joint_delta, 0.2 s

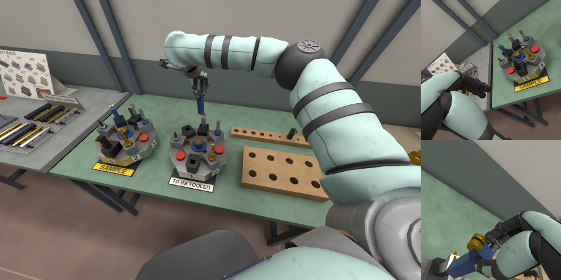R joints 104 41 -85 74 113 -121 146, 598 -160 1144, 0 0 -100, 61 -79 0, 15, tips 12 25 105, 20 53 106, 5 53 106. L joints 73 140 -33 137 147 -79 55, 270 330 1275, 0 0 -100, -100 0 0, 81, tips 13 10 103, 18 -89 104, 3 -90 105. Torso joints 305. Base. Head -19 44. Camera 104 -26 1433, 63 -23 -74, -33 -95 2

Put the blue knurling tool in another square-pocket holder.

R523366445328588448616485t502515495i499492498m500494498 L501500498500501501499500 B500500500
